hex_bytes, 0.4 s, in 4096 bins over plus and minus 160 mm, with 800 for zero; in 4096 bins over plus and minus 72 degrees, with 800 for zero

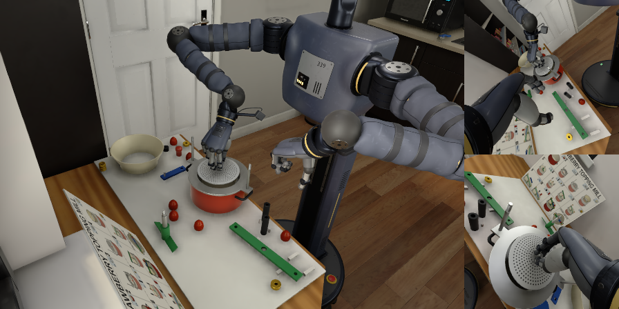R 1 688 874, 0 100 0, -44 0 -90, 2, tips 16 36 124, 25 51 125, 6 55 125, -10 43 56, -22 42 51. L 175 527 642, 0 100 0, 59 0 -81, 56, tips 15 -12 124, 24 -82 125, 6 -82 125, -10 -40 66, -21 -39 59. Camera 827, 4 59 81, 100 -6 0

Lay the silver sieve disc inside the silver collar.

8157FA8457CB7E97FEFFF8008008008008008008008008008008008008008008008008008008008008006C4800800800800800800800800800800800800800800800
